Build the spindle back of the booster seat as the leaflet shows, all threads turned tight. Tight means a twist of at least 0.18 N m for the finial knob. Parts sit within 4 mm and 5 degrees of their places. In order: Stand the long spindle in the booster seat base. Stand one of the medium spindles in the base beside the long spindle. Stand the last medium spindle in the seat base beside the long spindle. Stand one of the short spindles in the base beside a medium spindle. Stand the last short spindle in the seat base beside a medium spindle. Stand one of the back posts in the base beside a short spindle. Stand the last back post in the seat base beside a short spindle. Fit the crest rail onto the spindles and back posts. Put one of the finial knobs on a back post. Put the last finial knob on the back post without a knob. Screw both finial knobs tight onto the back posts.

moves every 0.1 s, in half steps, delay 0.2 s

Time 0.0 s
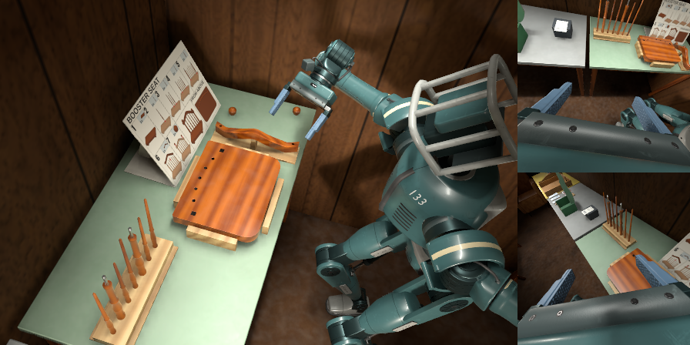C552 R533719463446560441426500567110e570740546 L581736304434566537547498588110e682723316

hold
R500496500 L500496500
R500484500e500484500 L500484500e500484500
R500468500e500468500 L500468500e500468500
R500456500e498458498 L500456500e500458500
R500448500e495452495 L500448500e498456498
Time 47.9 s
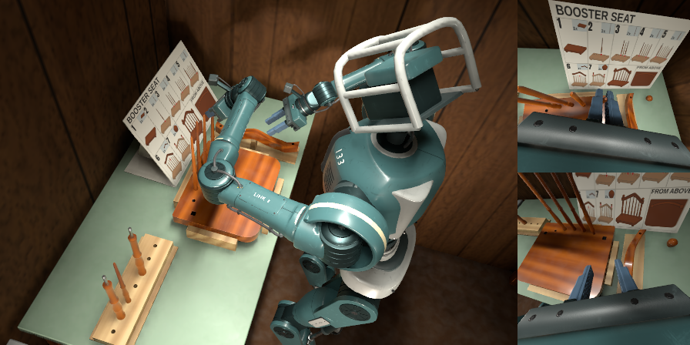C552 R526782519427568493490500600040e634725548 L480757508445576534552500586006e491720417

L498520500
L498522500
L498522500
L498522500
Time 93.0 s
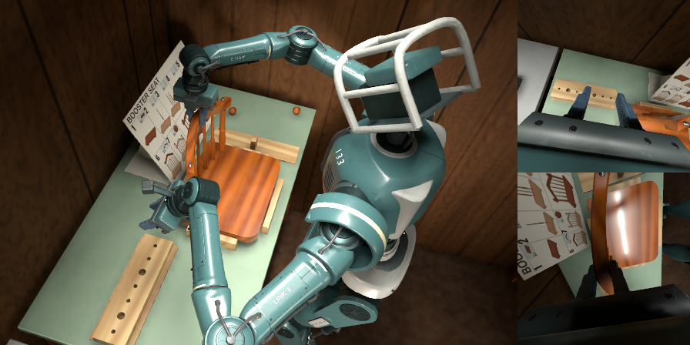C552 R473744487500600500595500470024e541697517 L450741404439577520530499595046e500710320

hold
hold
R500468500
R500438502502498500504
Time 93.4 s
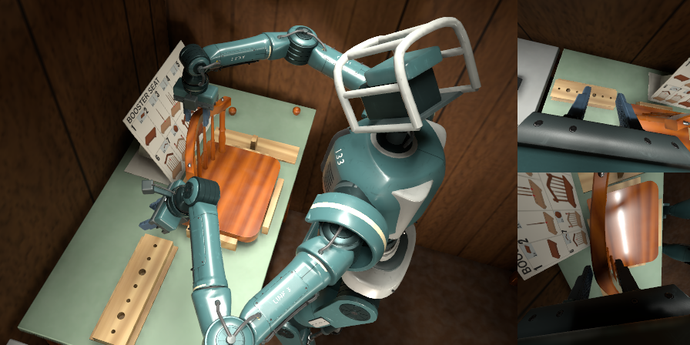C552 R473744487500600500595500470042e541697517 L450741404439577520530499595046e500710320

R502436513502494502500
R501454529503490505500
R501488565507482507500
R503520598510472512500
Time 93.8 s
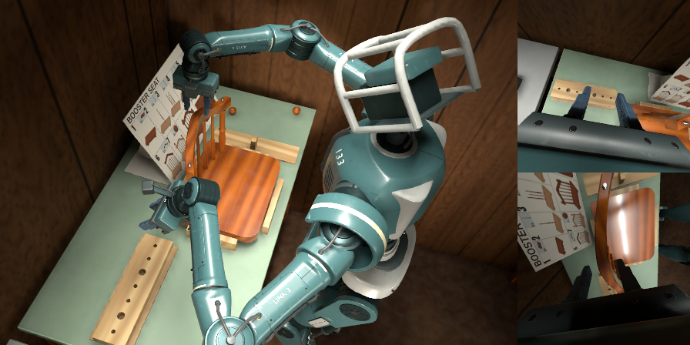C552 R473733489499600501596501473046e541692516 L450741404439577520530499595046e500710320

R506546617512464514500
R507560619516460515500
R509570619520456516500
R512574614522454514500
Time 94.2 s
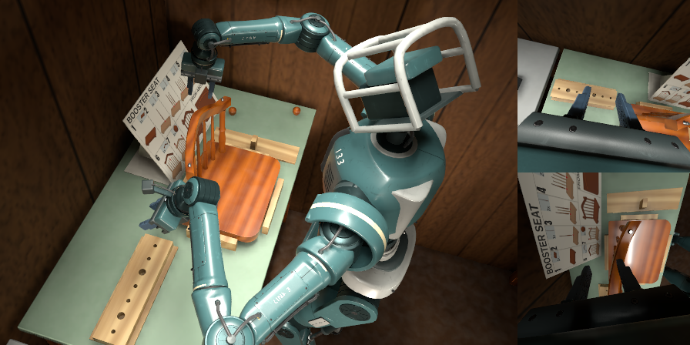C552 R474739511489599508599512496046e549694527 L450741404439577520530499595046e500710320

R517582611524454514500
R522584603526454515500
R528588596526454513500
R533594589529456511500
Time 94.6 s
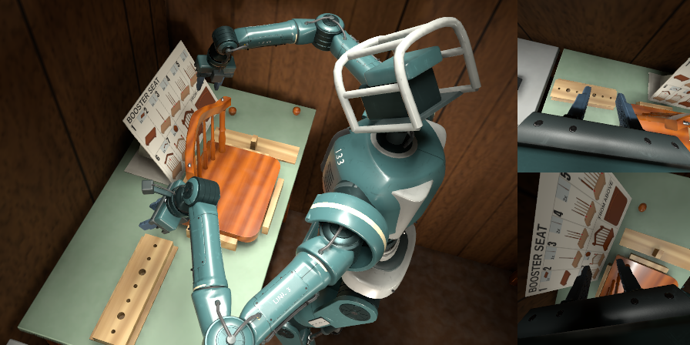C552 R477756536473595518592520533046e563702541 L450741404439577520530499595046e500710320

R541598580531460509500
R546600573529462509500e565536524
R547602567527466507500e558534516
R546606563527470507500e547534510
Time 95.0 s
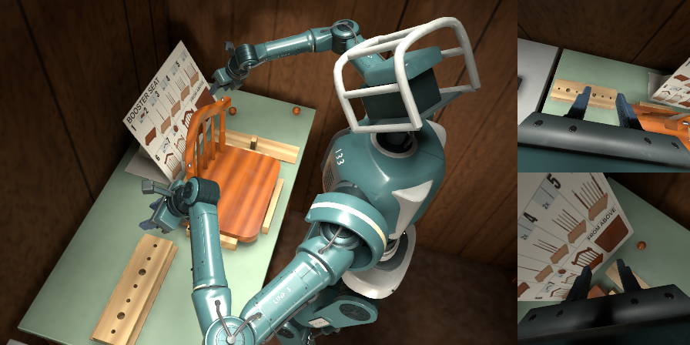C552 R485777555459587527575515565046e579712550 L450741404439577520530499595046e500710320

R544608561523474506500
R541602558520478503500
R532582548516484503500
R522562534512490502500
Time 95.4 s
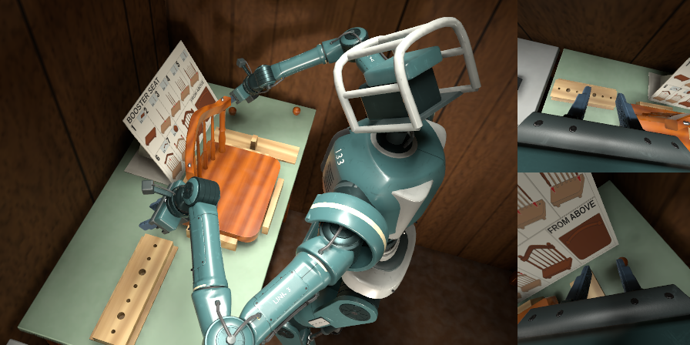C552 R496800569449580532558504581046e589720552 L450741404439577520530499595046e500710320

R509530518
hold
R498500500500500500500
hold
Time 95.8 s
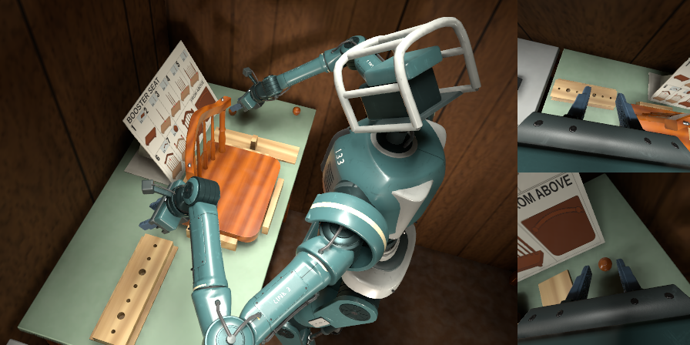C552 R500811575446577534552499585046e591727552 L450741404439577520530499595046e500710320

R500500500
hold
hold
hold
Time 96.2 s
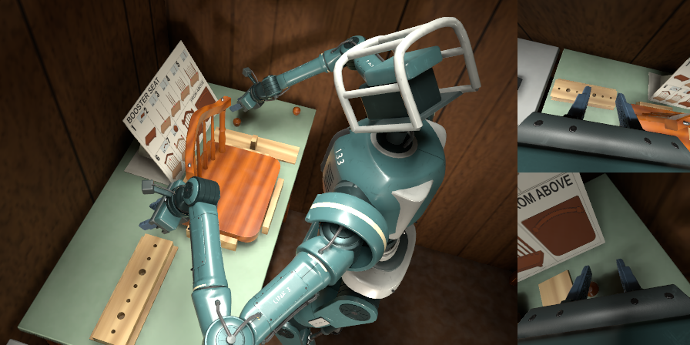C552 R500812575446577534552499585046e591727552 L450741404439577520530499595046e500710320

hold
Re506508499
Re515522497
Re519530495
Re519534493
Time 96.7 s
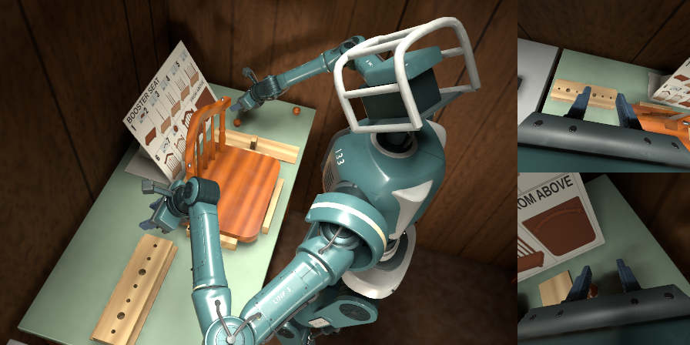C552 R500811575446577534552499585046e591728551 L450741404439577520530499595046e500710320

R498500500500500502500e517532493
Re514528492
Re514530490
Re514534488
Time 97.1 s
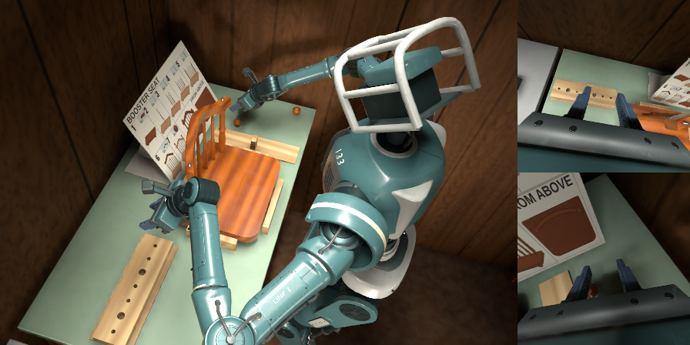C552 R500812575446577534552499585046e595734550 L450741404439577520530499595046e500710320

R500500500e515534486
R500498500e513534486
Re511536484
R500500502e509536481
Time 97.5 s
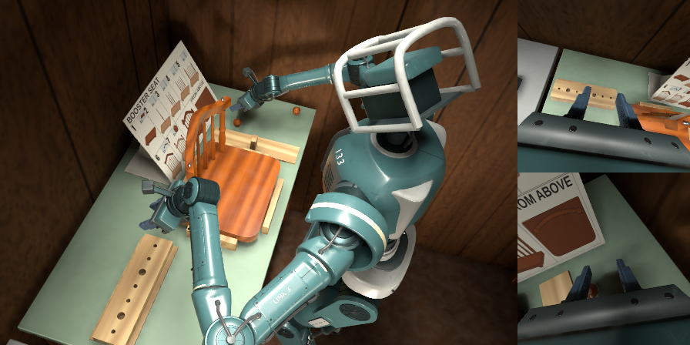C552 R500812575446577534552499585046e598741548 L450741404439577520530499595046e500710320

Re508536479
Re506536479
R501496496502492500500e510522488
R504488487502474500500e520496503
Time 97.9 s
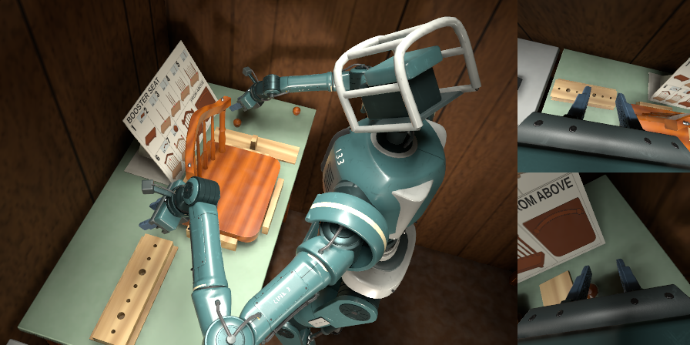C552 R500811575446577534552499585046e600749544 L450741404439577520530499595046e500710320

R508488477500456500500
R511494471498444500500
R513500470500436500500
R515506472500436500500
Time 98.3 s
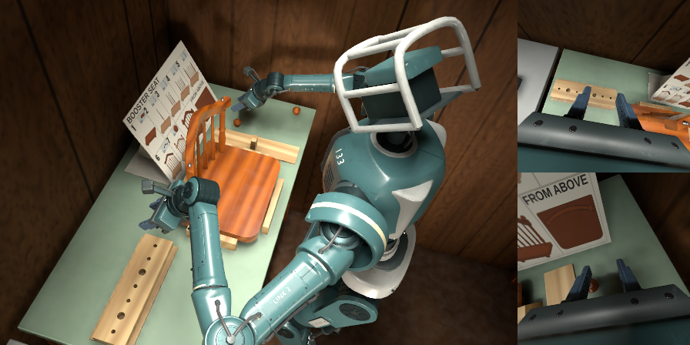C552 R500810572440577524536499593046e604749544 L450741404439577520530499595046e500710320

R513508472500442500500
R510508475500454500500
R507508481500468502500
hold
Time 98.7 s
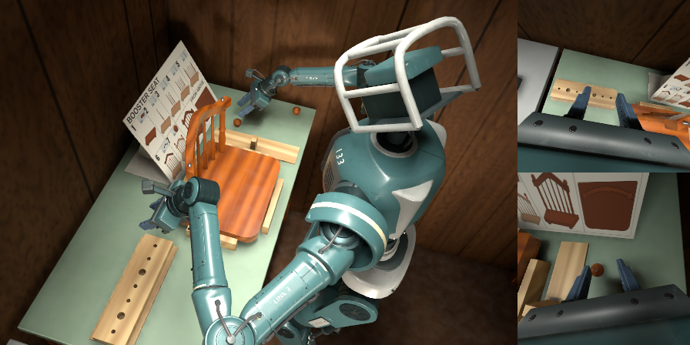C552 R503811566436577494491500600046e606745546 L450741404439577520530499595046e500710320

R501502496500496500500
hold
hold
hold
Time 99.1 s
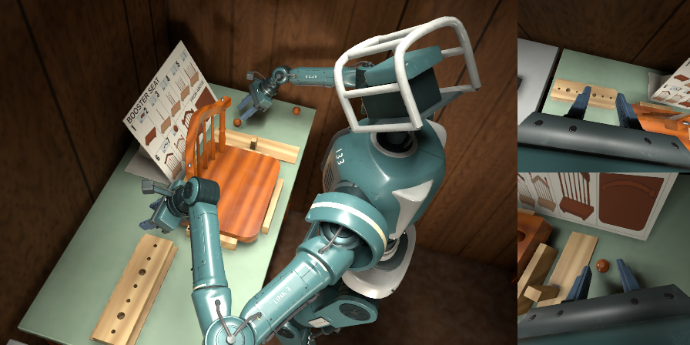C552 R505812564437576485477500597046e605747545 L450741404439577520530499595046e500710320

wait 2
R500500498500484498500
R500500498500468498500
R500502500500464498500
R500502498500470498500
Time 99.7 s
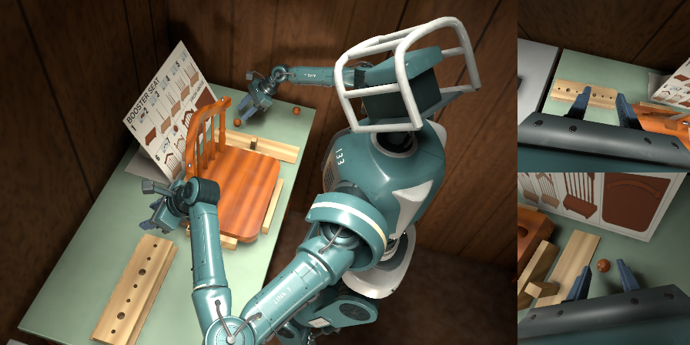C552 R504812563439577480468500595046e604747545 L450741404439577520530499595046e500710320

R500500498500484500500
hold
hold
hold
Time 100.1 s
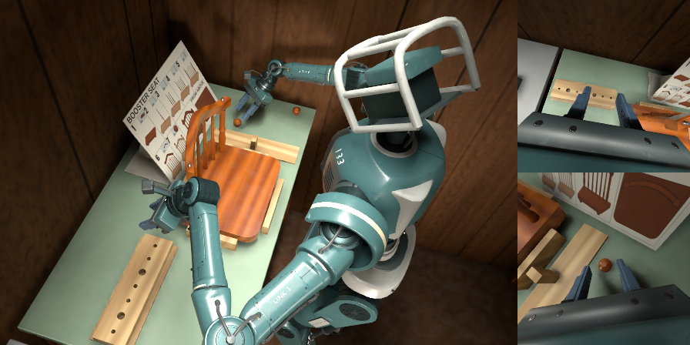C552 R505812563444577470452500588046e598748544 L450741404439577520530499595046e500710320

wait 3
R490520496502498500497
R483542491502498500497
R480546488
R483538491
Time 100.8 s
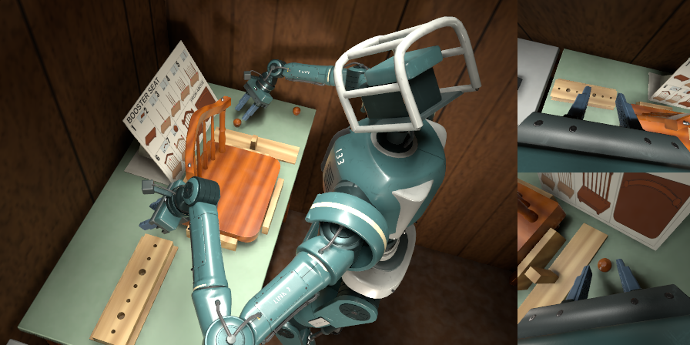C552 R504814563444577470452500588043e596748544 L450741404439577520530499595046e500710320

R489522494
hold
hold
R502500500500500500460
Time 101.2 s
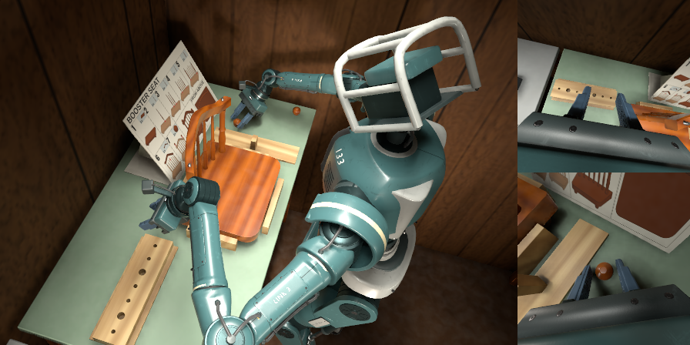C552 R500822561444577470452500588043e590752540 L450741404439577520530499595046e500710320

R502502500500500500460
R500500500500500500460
hold
R500500500
hold
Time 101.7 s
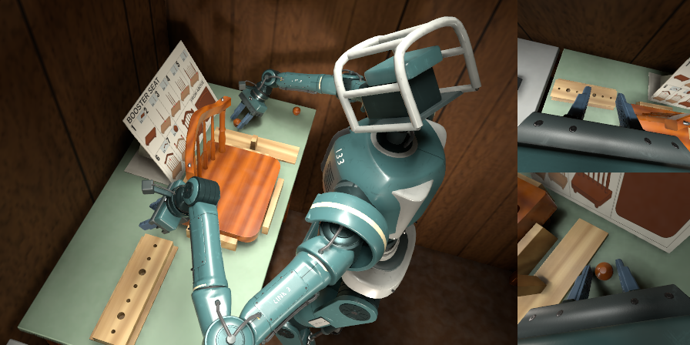C552 R500822561444577470452499588043e590752540 L450741404439577520530499595046e500710320

R500500500500500500466
hold
hold
hold
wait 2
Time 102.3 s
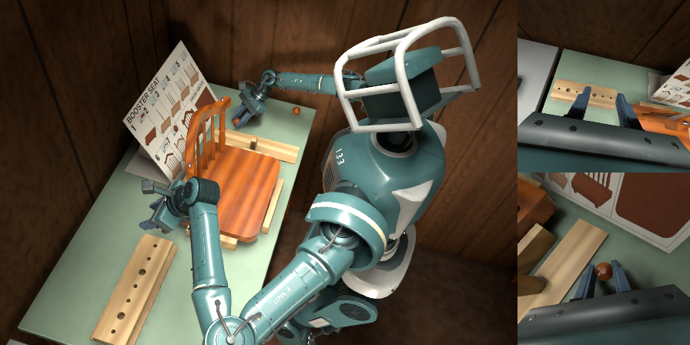C552 R500822561444577470452499588029e590752540 L450741404439577520530499595046e500710320

R500470500
R503440494
R513422470500498500500
R523416439498496500500
R527414413498494500500
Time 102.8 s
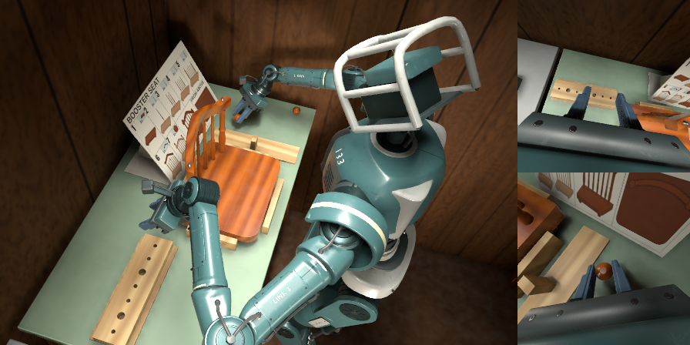C552 R501813560444578470452499588029e594750543 L450741404439577520530499595046e500710320

R528416399498494500500
R523418392498492500500
R515420391498492500500
R503418391500492500500
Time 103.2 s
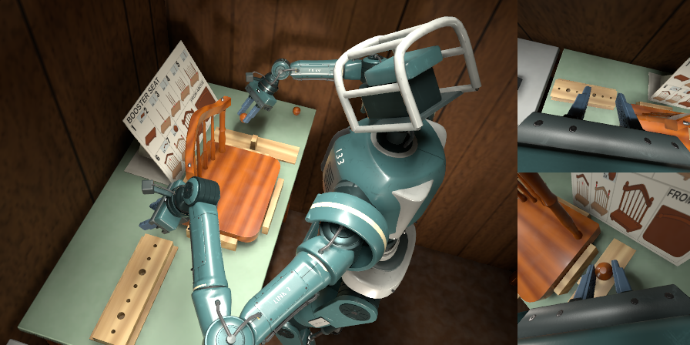C552 R507795540446578468449499586029e608741548 L450741404439577520530499595046e500710320

R493418391500490500500
R479418391498490500500
R470420393498490500500
R463424396500490500500
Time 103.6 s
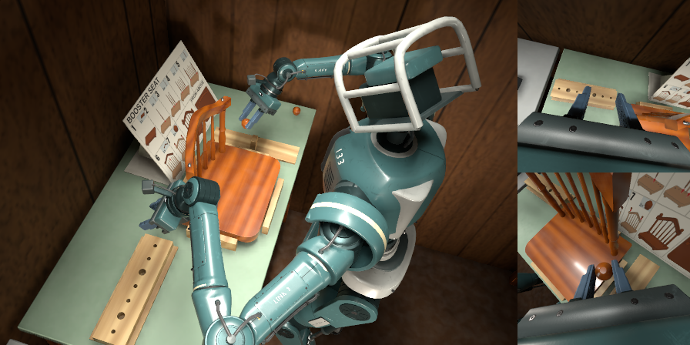C552 R506777516448578465443499582029e610736550 L450741404439577520530499595046e500710320

R458426395500492500500e403500487
R454428394500492502500
R454430394500492502500
R452434390500492500500
